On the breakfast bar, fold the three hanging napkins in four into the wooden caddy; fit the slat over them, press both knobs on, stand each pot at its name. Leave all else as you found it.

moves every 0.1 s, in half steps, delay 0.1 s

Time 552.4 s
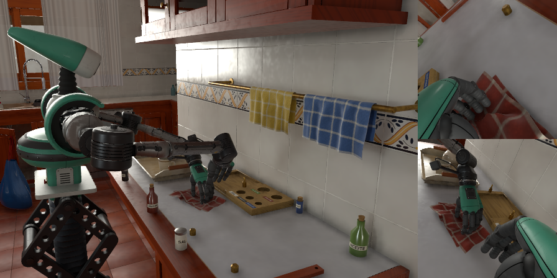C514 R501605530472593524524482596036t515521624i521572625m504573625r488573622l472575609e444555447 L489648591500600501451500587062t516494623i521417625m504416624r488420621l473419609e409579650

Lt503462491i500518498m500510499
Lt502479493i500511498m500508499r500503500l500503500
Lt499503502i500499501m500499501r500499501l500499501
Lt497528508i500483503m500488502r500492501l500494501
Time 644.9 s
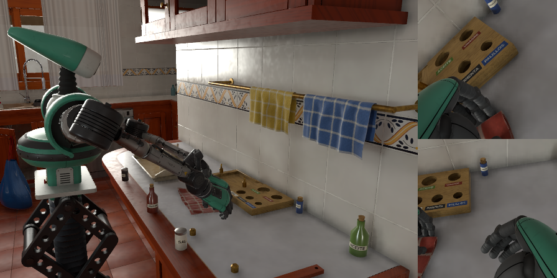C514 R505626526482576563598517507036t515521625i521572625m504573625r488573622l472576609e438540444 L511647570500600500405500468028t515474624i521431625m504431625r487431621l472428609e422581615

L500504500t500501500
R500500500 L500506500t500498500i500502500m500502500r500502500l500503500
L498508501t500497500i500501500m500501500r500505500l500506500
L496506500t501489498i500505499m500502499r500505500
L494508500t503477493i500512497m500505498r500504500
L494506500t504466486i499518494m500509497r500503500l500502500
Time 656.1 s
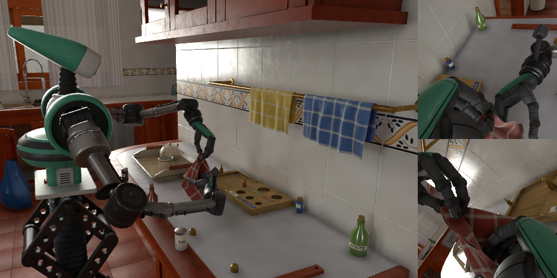C514 R486616568422500563563500578026t515526624i521568625m504568625r488568621l473571609e444600468 L492598577478594473409491540000t517447619i524441627m503448625r487451622l472449609e413569648

Rt500501500i500499500l500499500
Rt500504500i500495500m500496500r499496500l500495500
hold
Rt500504500i500495500m500496500r500495500l500495500
Rt500504500i500495500m500496500r500495500l500495500
Ri500495500m500496500r500495500
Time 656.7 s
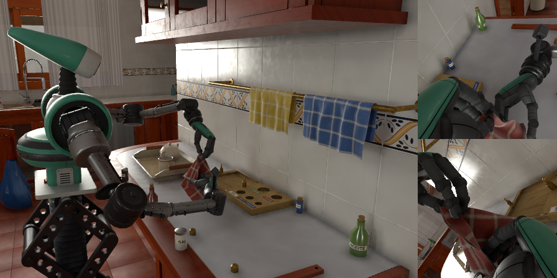C514 R486616568422500563563500578018t515530624i521563625m504564625r487564621l473566609e444600468 L492598577479594473409491540000t517447619i524441627m503448625r487451622l472449609e413569648

Rt500504500i500495500m500496500r500495500l500495500
Rt500504500i500494500m500495500r500495500l500495500
Rt500504500i500494500r500495500l500495500
Rt500504500i500494500m500495500r500495500l500495500
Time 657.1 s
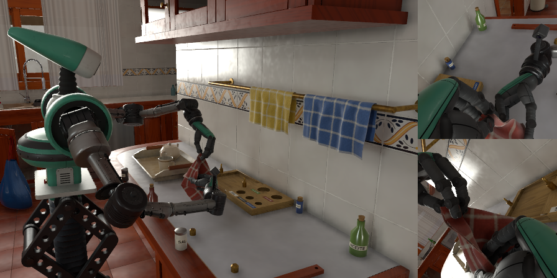C514 R486616568422500563563500578008t515534624i521557626m504559625r487558622l472560609e444600468 L492598577478594473409491540000t517447619i524441627m503448625r487451622l472449609e413569648

Rt500504500i500494499m500495500r500495500l500495500
Rt500504500i500494498m500495500r500495500l500495500
Rt500505500m500495500r500495500l500495500
Rt500506500i500495499m500495500r500495500l500496500
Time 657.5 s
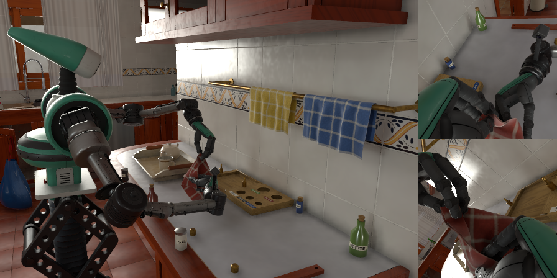C514 R486616568422500563563500578001t515537625i521552626m504553625r487552622l472553609e444600468 L492598577478594473409491540000t517447619i524441627m503448625r487451622l472449609e413569648

Rt500502499i500498499m500494499
Rt501513496i499493498m500497498
Rt502529488i498485494m500493496
Rt505541479i497478490m501491494
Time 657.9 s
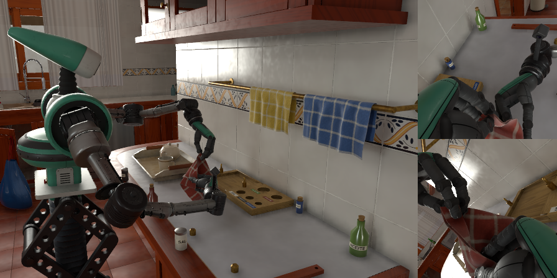C514 R486616568422500563563500578000t515537625i521552626m504549626r487547622l472549609e444600468 L492598577478594473409491540000t517447619i524441627m503448625r487451622l472449609e413569648

Rt505542477i497476488m501490494
hold
hold
L500498500
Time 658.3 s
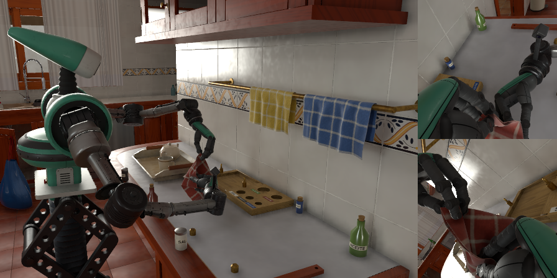C514 R486616568422500563563500578000t515542625i523553626m504550625r487547622l472549609e444600468 L492599577478594473409491540000t517447619i524441627m503448625r487451622l472449609e413569648

hold
hold
R498500501
hold
Re486518509
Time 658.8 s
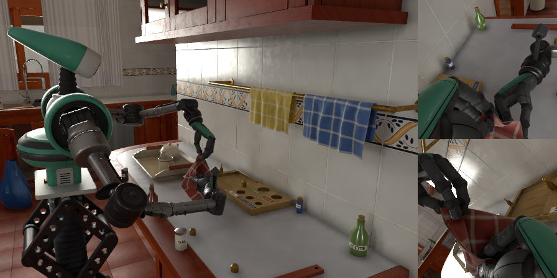C514 R486616568422500563563500578000t515542624i523553626m504550625r487547622l472549609e444600468 L492599577478594473409491540000t517447619i524441627m503448625r487451622l472449609e413569648

Re475536520
Re469544526
R498500501e471544532
Re471542536
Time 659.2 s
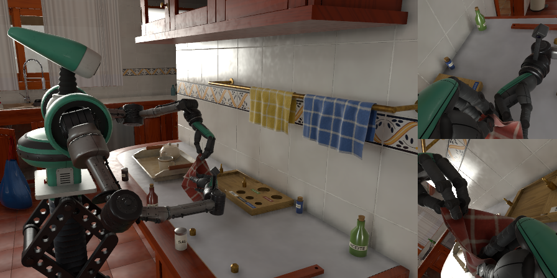C514 R486616568422500563563500578000t515542624i523553626m504550625r487547622l472549609e440606471 L492599577478594473409491540000t517447619i524441627m503448625r487451622l472449609e413569648

Re470540541
R498500501499502498500e474530533
R498498501499504498500e478518515 L501496502
R497494499497512497500e476508494 L499494503498500501500
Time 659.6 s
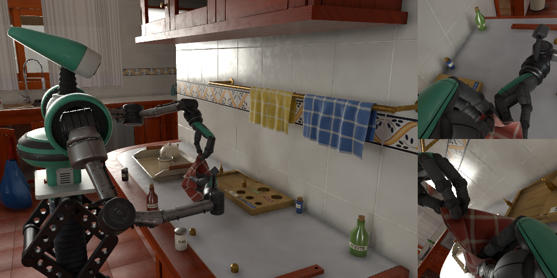C514 R486616568423501564564500577000t515542624i523553626m504550625r487547622l472549609e434614479 L492598577478594473409491540000t517447619i524441627m503448625r487451622l472449609e413569648

R497492499492518496500 L499490503497498499500
R496488501490526495500 L498486505496496500500
R494486502487532494500 L496484508496496500500
R493484505486534492500 L495482510496496500500
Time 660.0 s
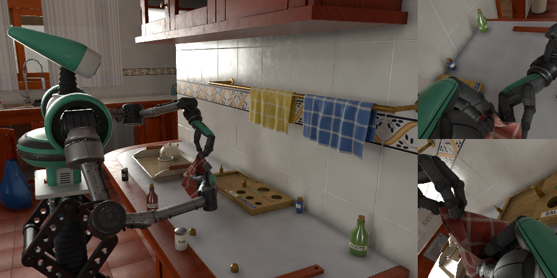C514 R486615569434507574575502567000t515543624i523553626m504550625r487547622l472549609e429614475 L492597577479593470408492539000t517447619i524441627m503448625r487451622l472449609e413569649

R494480507485532493500 L496482512494494500500
R496480508485530493500 L495482515493494498500
R497480510486528490500 L496482517495494498500
R497478510486526490500 L496482517495492498500e486494520
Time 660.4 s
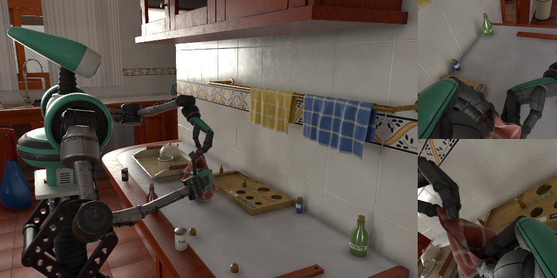C514 R486611571453519586588505547000t515543624i523553626m504550625r487547622l472549609e422611466 L491593580481592466407494535000t517447619i524441627m503448625r487451622l472449609e411569652

R496476512486524490500 L496482517493492498500
R496476512488520490500i496476488 L494482517493492498500
R497474514487518488500 L492482520494492496500
R497474516487518488500 L492484520494490496500
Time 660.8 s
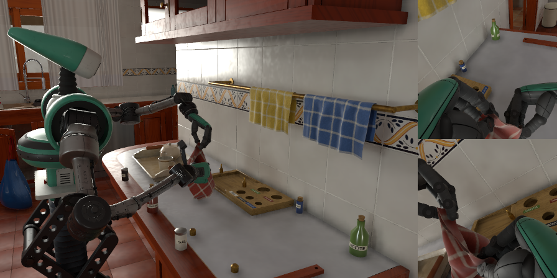C514 R486607573469531590595502532000t514543624i522553626m504550625r487547622l472549609e423605458 L490589583485591460405497530000t517447619i524441627m503448625r487451622l472449609e408569656

R497474516489516489500 L492484520494490496500
R499476515491514488500 L492482520494492496500
R502476516491512486500 L491482522494492496500
R502474516491508486500 L491482522494490496500
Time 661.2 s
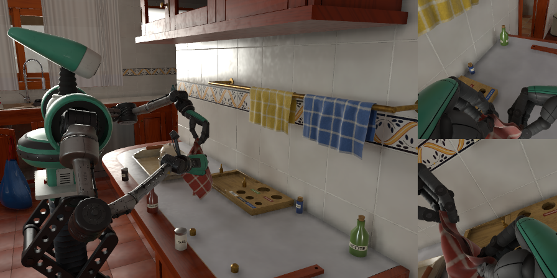C514 R486603576482540590598496522000t514543624i522553626m504550625r487547622l472549609e422607461 L489586587491589456403502523000t517447619i524441627m503448625r487451622l472449609e403569660

R502472516491506486500 L492482524493488494500
R501470519486500486500 L493480526493488494500
R502468523482494485500 L491478527493486494500
R505466524477490485500 L490478531493484492500
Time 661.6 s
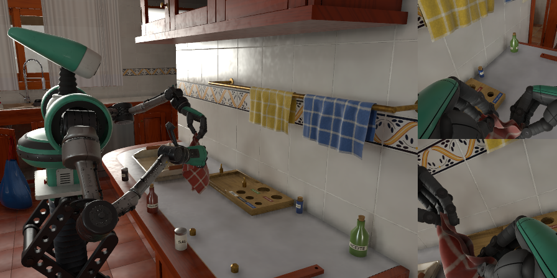C514 R487597580488549586597488520000t514543624i522553626m504550625r487547622l472549609e425611467 L487582592499587451401507515000t517447619i524441627m503448625r487451622l472449609e398570664

R505464526474488486500 L489478534492484490500
R506462528473488484500 L487480535490484491500
R506462528471486485500 L488480536490484491500e458496524
R504464528471486485500 L489482538493484492500e457496522
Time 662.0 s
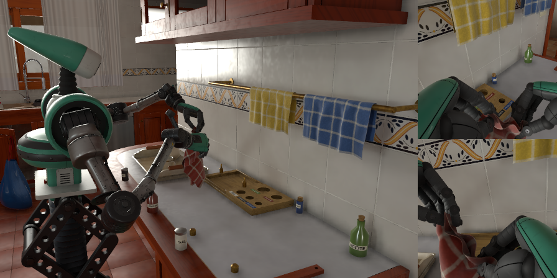C514 R488590585488565575593482531000t514543624i522553626m504550625r487547622l472549609e440606472 L486577599510584446401514502000t516447619i524441627m503448625r487451622l472449609e391570669

R505464530473488484500 L489484538493484492500
R506468532477490483500 L489488538492484490500
R504468535479492482500 L492492541494486489500
R504470539480494482500 L495492543497488491500
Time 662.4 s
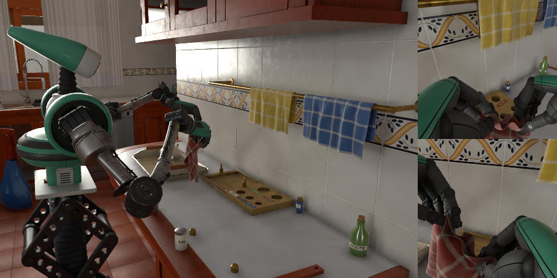C514 R489584591490579560588479543000t514543624i522553626m504550625r487547622l472549609e454600481 L484574607522580444403521490000t516447619i524441627m503448625r487451622l472449609e382570673

R505470541482496479500 L495494544497488491500
R505472543483496478500 L498494546496488489500
R507472547483498477500 L498496548498488488500
R508474550483498477500 L501494549498488488500
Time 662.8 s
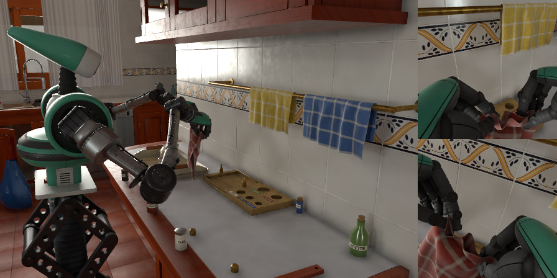C514 R491578600500587549583473549000t514543624i522553626m504550625r487547622l472549609e463595493 L484573617533576444406527481000t516447619i524441627m503448625r487451622l472449609e374571676

R507476553484498474500 L502496552500488487500
R505480547487498477500 L504498550500488489500
R504482539489498481500 L502498540501490491500
R503488526493498486500 L503498526500494494500
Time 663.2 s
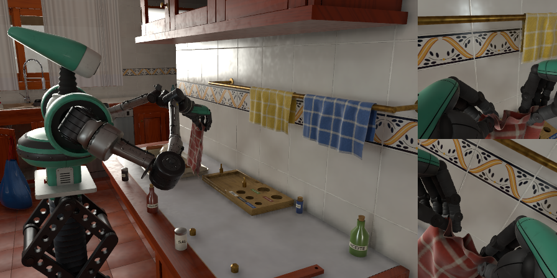C514 R493574609515591538577465553000t514544624i522553626m504550625r487547622l472549609e468589506 L485572627544573447410535473000t516447619i524441627m503448625r487451622l472449609e367572677

R504492516497500491500 L502500516500496496500
R503496507 L501500508
R501498504499500498500
hold
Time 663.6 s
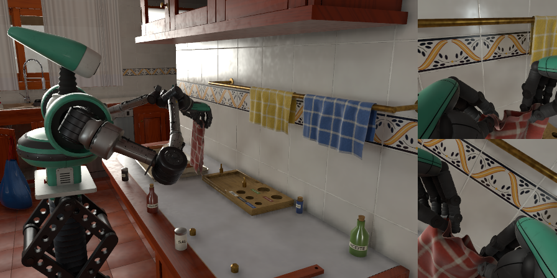C514 R494573613520591536575462554000t514544624i522553627m504550625r487547622l472549609e469586511 L485572630547572449412537472000t516447619i524441627m503448625r487451622l472449609e365572678

hold
hold
hold
hold
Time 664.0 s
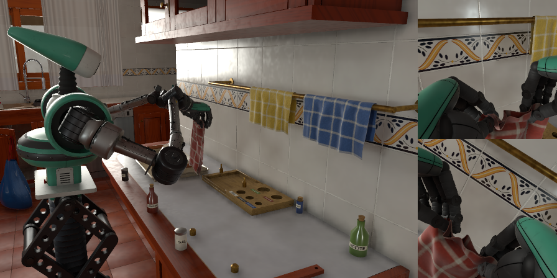C514 R494573613520591536575462555000t514544624i522553627m504550625r487547622l472549609e469586511 L485572630547572449412537471000t516447619i524441627m503448625r487451622l472449609e365572678

hold
hold
hold
hold
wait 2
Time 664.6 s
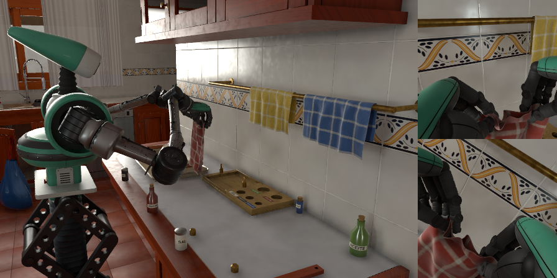C514 R494573613520591536575462555000t514544624i522553627m504550625r487547622l472549609e469586511 L485572630547572449412537472000t516447619i524441627m503448625r487451622l472449609e365572678

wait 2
R502500499 L501500502499500498500
R504500499501500497500 L504502505499500496500
R508504499503500497500 L505504509498502494500
R512506498503500497500 L506506511498502494500
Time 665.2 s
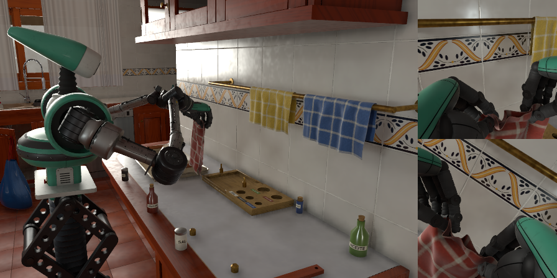C514 R494573613521591536575462555000t514544624i522553627m504550625r487547622l472549609e469586511 L485572631548571448412538471000t516447619i524441627m503448625r487451622l472449609e364572678

R512506498503500497500 L506506511496500495500
R508502499 L505502507497500497500
L501500504
hold
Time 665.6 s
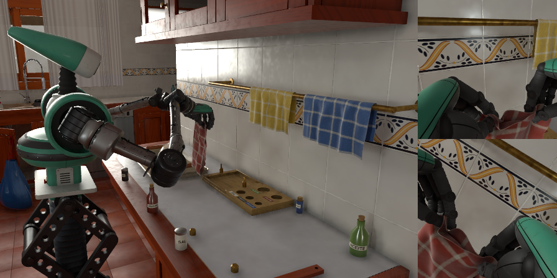C514 R496574613522590538574459554000t514544624i522553627m504550625r487547622l472549609e469587509 L487573632550568446413540471000t516447619i524441627m503448625r487451622l472449609e364573677

hold
hold
hold
hold
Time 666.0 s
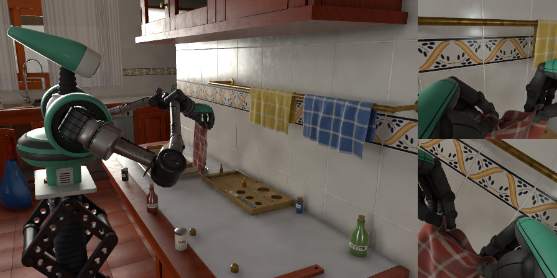C514 R496574613522590538574459554000t514544624i522553627m504550625r487547622l472549609e469587509 L487573632550568446413541472000t516447619i524441627m503448625r487451622l472449609e364573677

hold
hold
hold
hold
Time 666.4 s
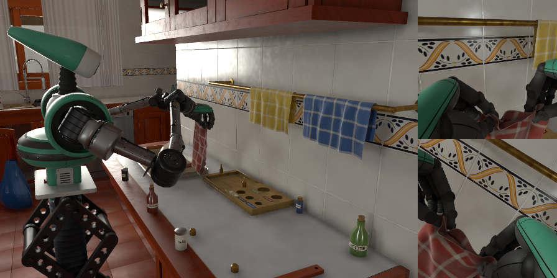C514 R496574613522590538574459554000t514544624i522553627m504550625r487547622l472549609e469587509 L487573632550568446413541471000t516447619i524441627m503448625r487451622l472449609e364573677

hold
hold
hold
hold
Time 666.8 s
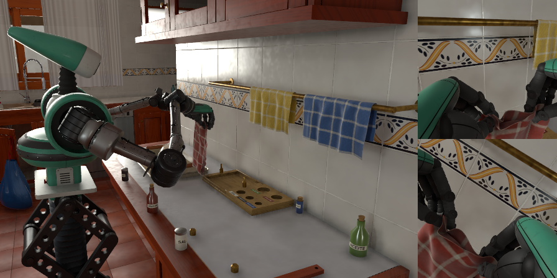C514 R496574613522590538574459554000t514544624i522553627m504550625r487547622l472549609e469587509 L487573632550568446413541471000t516447619i524441627m503448625r487451622l472449609e364573677

R506500500 L503500503
R513500501 L510502505502500499500
R523500504499500498500e506492498 L522506507e519498499
R532502505501500497500 L533510509502500499500
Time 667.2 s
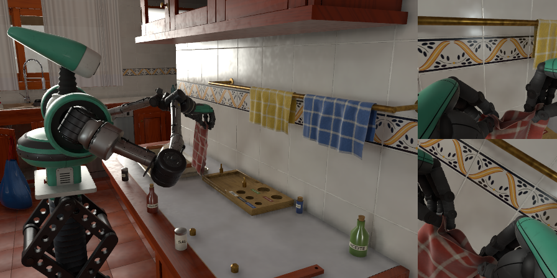C514 R497574613522590538574459554000t514544624i522553627m504550625r487547622l472549609e469587509 L488574633550568446413541472000t516447619i524441627m503448625r487451622l472449609e365573677

R537506508 L540516511504498499500
R540508509501500497500 L540522511
R538510509503500497500 L536526512503498497500
R534514511503500497500 L532528512505498496500
